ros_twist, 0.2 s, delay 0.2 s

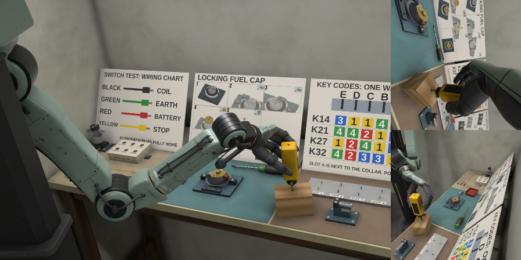R 336 -584 165, 3 -64 -76, 100 5 1, 58, tips 20 18 148, 27 95 150, 5 95 150, -16 96 145. Camera -899 -640 949, 86 21 -46, 15 -98 -16

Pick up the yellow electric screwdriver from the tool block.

twist: {linear: {x: 0.005, y: -0.002, z: 0.005}, angular: {x: 0.00, y: 0.00, z: -0.19}}
gripper: {position: 0.039}
thumb: {thumb_x: 0.000, thumb_y: 0.033, thumb_z: 0.000}
index: {index_x: 0.000, index_y: -0.038, index_z: 0.000}
middle: {middle_x: 0.000, middle_y: -0.034, middle_z: 0.000}
ring: {ring_x: 0.000, ring_y: -0.038, ring_z: 0.000}
